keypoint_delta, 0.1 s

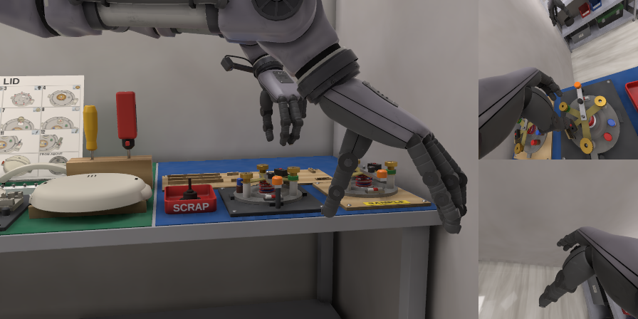R 151 140 492, 0 100 0, 95 0 -30, 96, tips 15 -12 123, 26 105 124, 5 106 125, -16 106 122, -40 102 103. L 78 126 1003, -1 100 1, -50 -1 87, 44, tips 15 -17 124, 23 -76 126, 5 -77 125, -11 -40 66, -27 -38 59. Base. Camera 253, 0 17 99, 100 1 0

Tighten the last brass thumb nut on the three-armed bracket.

R500500500500500500500500500 L491496506480500486522499510t500500500i500499499r500500500l500500500
